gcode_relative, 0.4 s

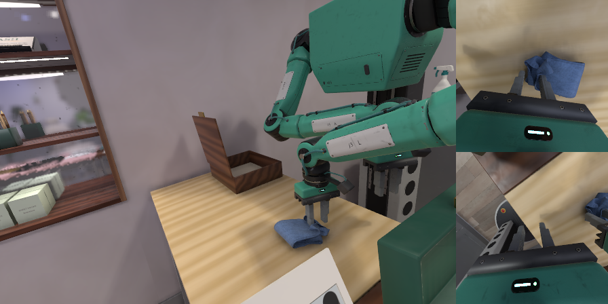R 244 215 113, 0 -1 -100, 96 -28 1, 32. L 413 139 41, -1 0 -100, 98 -18 -1, 32. Base. Camera 798 538 434, -32 -90 -29, -92 38 -14

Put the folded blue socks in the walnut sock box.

T2 G91 G1 X-24.3 Y5.1 Z10.3
